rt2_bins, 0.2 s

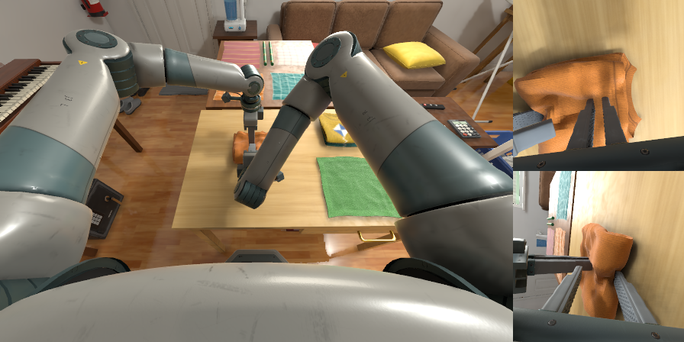R 545 17 801, 87 0 -49, -49 0 -87, 58. L 635 21 787, 0 0 -100, 100 0 0, 14. Base. Head 0 57. Camera 126 1 1338, 54 0 -84, 0 -100 0

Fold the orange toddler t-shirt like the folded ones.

0 124 128 128 128 139 128 138 128 128 128 128 128 128 227 128 128 128 128 128
